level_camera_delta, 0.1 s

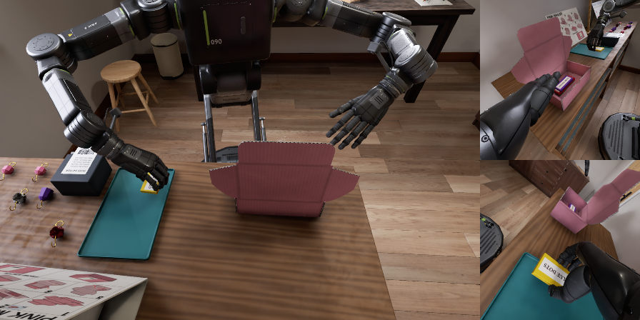R -278 611 495, 2 100 0, 99 -2 -14, 44, tips 15 17 125, 21 76 125, 4 76 126, -12 74 121, -28 73 110. L 268 514 598, -39 88 25, 60 4 80, 30, tips 56 -104 75, 27 -143 97, 5 -153 102, -17 -145 97, -40 -123 85. Base. Camera 1454, -3 74 67, 100 4 0

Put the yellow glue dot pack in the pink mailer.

R535472498500529500485t501522496i500488498m500494499r500498500l500500500 L500500501500500500499t500499500i500500500m500500500r500501501l500500500 B500500500
